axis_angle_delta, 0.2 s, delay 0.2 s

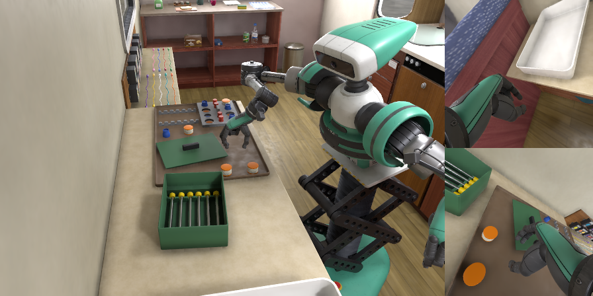R 443 -170 84, 0 1 -100, 89 -45 0, 49, tips 15 15 124, 24 79 126, 6 79 125, -10 40 66, -22 39 60. L 308 549 204, 0 0 -100, -78 -63 0, 4, tips 15 -33 124, 16 -61 125, 6 -43 74, -10 -40 66, -21 -39 60. Base. Camera 870 850 779, -29 -79 -54, -94 34 0

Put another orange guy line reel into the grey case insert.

right position: -3.6 7.5 -1.3; rotation: -0.07 0.05 -1.00 5.7; thumb: 0.0 0.0 0.0; index: 0.0 -0.1 0.0; middle: 0.0 0.0 0.0; little: 0.1 0.0 -0.1
left position: 0.0 0.0 0.0; gripper: 0.4; thumb: 0.0 -0.1 0.0; index: 0.0 0.0 0.0; middle: 0.0 0.0 0.0; ring: 0.0 0.0 0.0; little: 0.0 0.0 0.0
base: 0.0 0.0 0.0
